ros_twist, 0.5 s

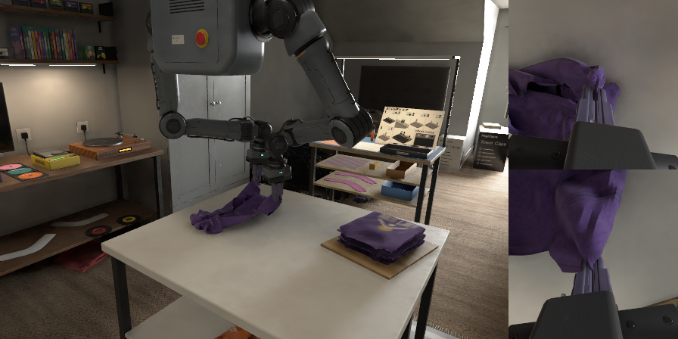R 223 -110 99, 4 -1 -100, 91 -42 5, 4. L 333 65 110, -9 3 -100, 87 -48 -9, 4. Base. Camera -818 -774 577, 77 57 -29, 60 -80 1

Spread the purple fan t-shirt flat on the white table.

right_twist: {linear: {x: 0.025, y: -0.016, z: 0.053}, angular: {x: -0.03, y: -0.10, z: 0.14}}
right_gripper: {position: 0.000}
left_twist: {linear: {x: -0.011, y: 0.017, z: 0.047}, angular: {x: -0.07, y: -0.08, z: -0.81}}
left_gripper: {position: 0.000}
cmd_vel: {linear: {x: 0.000, y: 0.000}, angular: {z: 0.000}}
